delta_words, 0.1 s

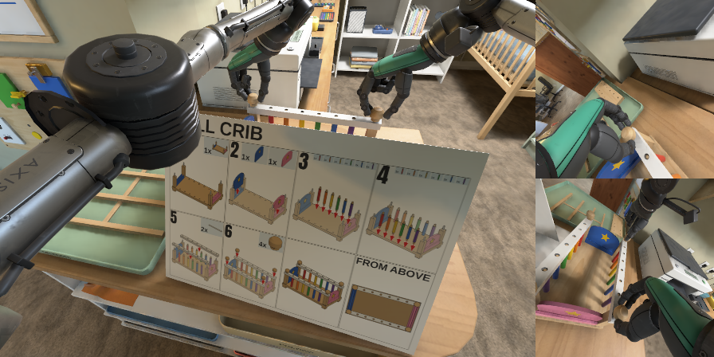R 229 291 484, -1 100 -1, -83 0 55, 24, tips 15 26 125, 24 65 126, 6 66 125, -10 40 66, -21 39 59. L -46 288 570, 0 100 0, 85 0 -53, 24, tips 15 -27 124, 24 -66 125, 7 -67 126, -10 -41 66, -22 -39 60. Base. Head 11 34. Camera 451, -3 71 70, 100 4 0

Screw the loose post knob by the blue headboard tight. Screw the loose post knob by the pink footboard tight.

R left 1 cw 1 close 16t501509497i499497498m500498499r500500498l500500498 L right 0 cw 1 close 6t500494499i500502499m499504498r500500498l501500498 B500500500
